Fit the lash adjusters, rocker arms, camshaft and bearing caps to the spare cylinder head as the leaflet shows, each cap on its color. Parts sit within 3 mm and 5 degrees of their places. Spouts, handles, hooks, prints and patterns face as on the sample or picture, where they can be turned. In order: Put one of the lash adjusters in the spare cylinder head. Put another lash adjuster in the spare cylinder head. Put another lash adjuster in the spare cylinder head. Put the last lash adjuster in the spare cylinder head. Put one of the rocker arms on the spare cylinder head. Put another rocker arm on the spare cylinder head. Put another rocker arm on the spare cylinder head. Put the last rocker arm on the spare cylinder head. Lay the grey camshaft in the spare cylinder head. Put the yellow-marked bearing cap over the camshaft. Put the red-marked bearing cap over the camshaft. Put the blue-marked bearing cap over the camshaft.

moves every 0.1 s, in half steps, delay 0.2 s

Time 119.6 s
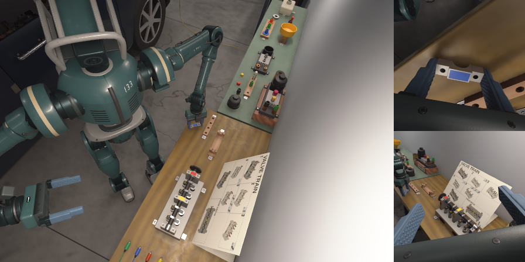C557 R433663296591518537541462417110e326683313 L520768427503599487594501533063e531657482

L515426428500514500500
L517424401500518500500
L516426386500520500500
L512432379500520500500
L506436376500518500500
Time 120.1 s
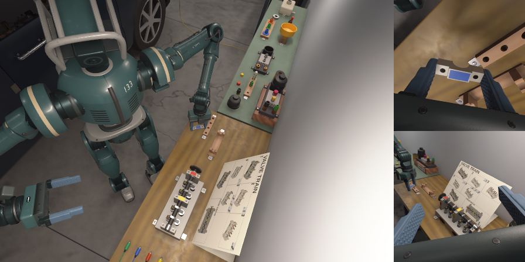C557 R433663296591518537541462417110e326683313 L524751411502599487597501523063e531654482

L502440371500516500500
L498444370500516500500
L493448368500516500500
L489450370500516500500e546514365
L484454369499516499500
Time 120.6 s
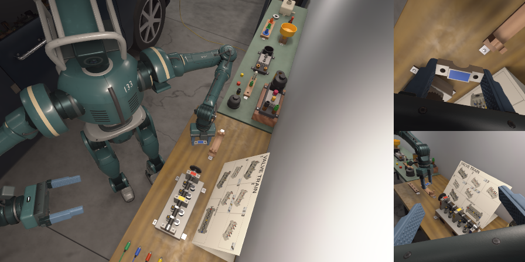C557 R433663296591518537541462417110e326683313 L524735378500599487600501507063e547666459

L479456368499516499500
L474462368499516501500
L469464369499516501500
L464468369499516499500
L458472369499516499500e468488370
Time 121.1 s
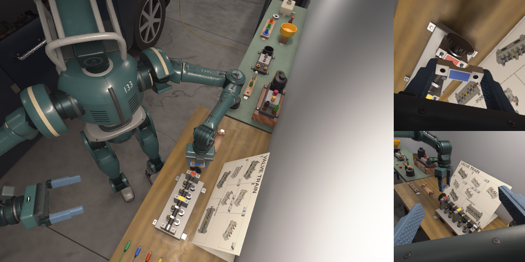C557 R433663296591518537541462417110e326683313 L519723341498599488600501491063e553668415

L452480369497518500500
L448488370497518500500
L442500375497520500500
L441510380497520500500
L445526395499520499500
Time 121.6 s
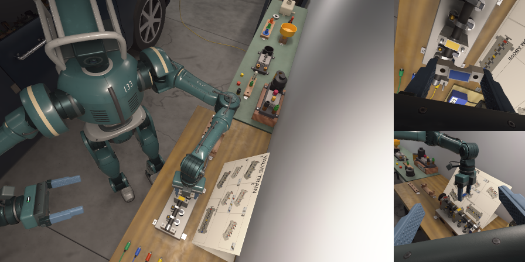C557 R433663296591518537541462417110e326683313 L506718307497599488597500475063e540667382

L450540415499518499500
L462552440497514500500e445520453
L475556463497510500500e463520472
L491548481
L496536493
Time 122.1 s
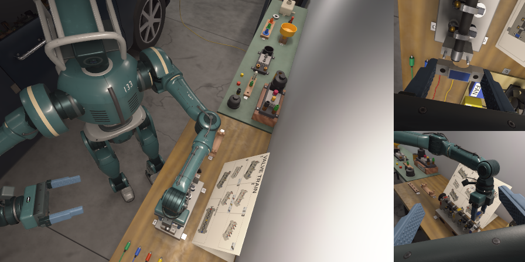C557 R433663296591518537541462417110e326683313 L494728287495599488592500462063e524671365

hold
L500506500
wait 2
L499502501500502500500
L496504501
L494504500501502501500
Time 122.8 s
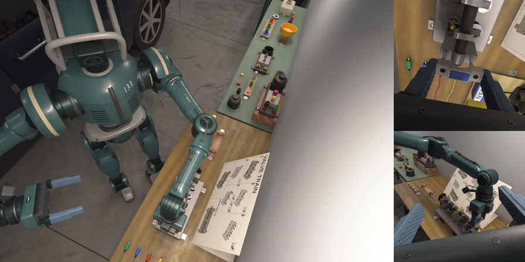C557 R433663296591518537541462417110e326683313 L494733286495599487592499461063e522673364

L496504498
L500506500500502500500
L501510501
L501512501
L500512500
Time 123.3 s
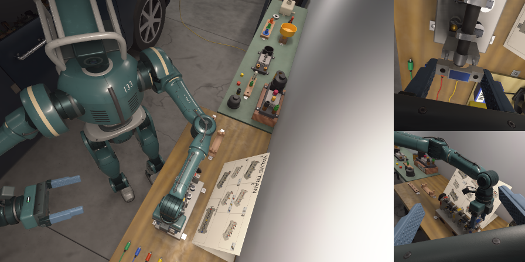C557 R433663296591518537541462417110e326683313 L493734286494599488591500460063e522674364

L500512500
L500510500
L500510500
L500512500
L500512500
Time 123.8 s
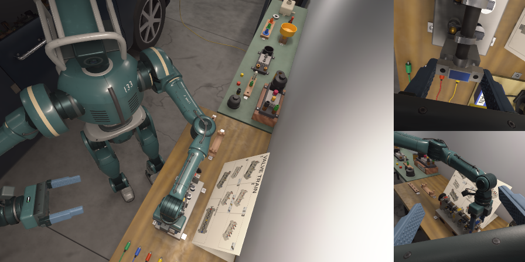C557 R433663296591518537541462417110e326683313 L493737286495599488591500459063e521675364

L500510500
L500510500
L500512500
L500510500
hold
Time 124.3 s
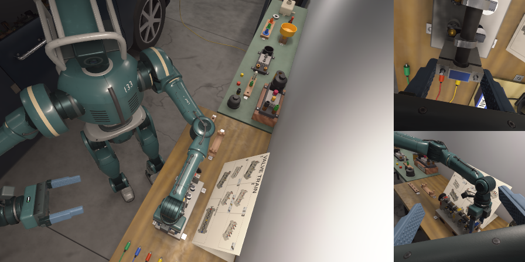C557 R433663296591518537541462417110e326683313 L493740286495599488591500459063e521677364

hold
L500502500500500500511
hold
hold
L500500500
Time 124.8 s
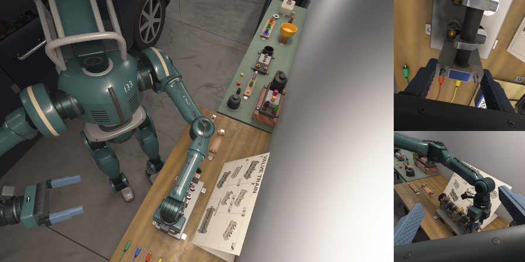C557 R433663296591518537541462417110e326683313 L493741286495599488591500459072e521678364

hold
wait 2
L500482500
L497462503
L488440517494500500500
L475432535489498500535e543466525
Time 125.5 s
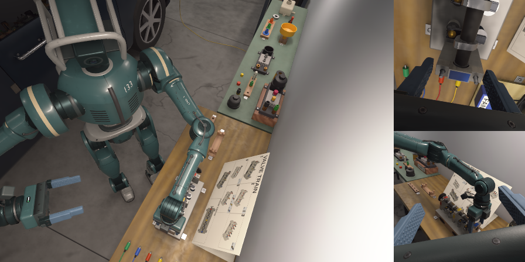C557 R433663296591518537542462417110e326683313 L493739287495599487591500459074e521676364

L457438560483498497500
L441452581482500498500
L435466589482500498500
L438476583484500498500
L447484572484500498500
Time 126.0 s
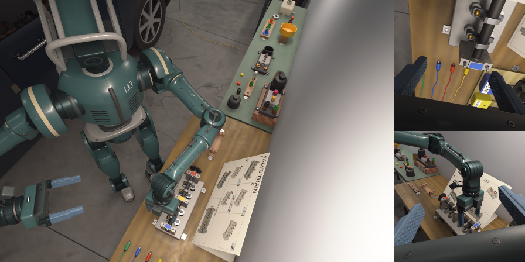C557 R433663296591518538542462417110e326683313 L483724300496597475592493460101e533670374

L456488558486500500500e514492515
L468492544489500500500e508492509
L478494529493500498500e503498503
L487498515496500498500
hold
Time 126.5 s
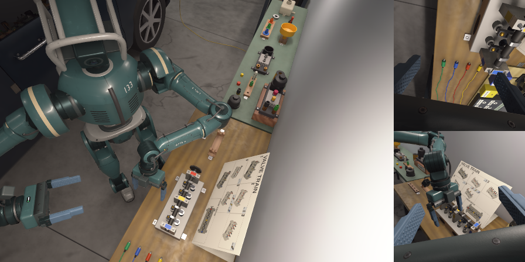C557 R433663296591518538542462417110e326684313 L472721316497593463592487462109e537669377

L500502500
hold
hold
hold
hold
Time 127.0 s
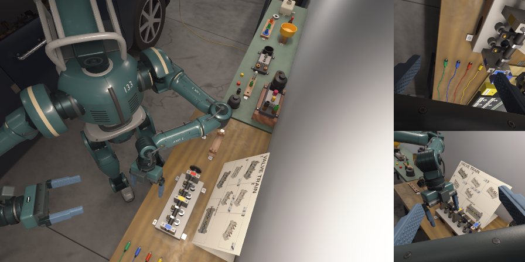C557 R433663296591518537542462417110e326683313 L471721318498592461591486462109e537669377

hold
hold
hold
hold
hold
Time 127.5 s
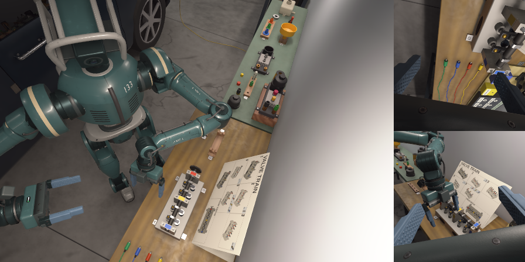C557 R433663296591518537541462417110e326683313 L471721318498592461592486462109e537669377

done
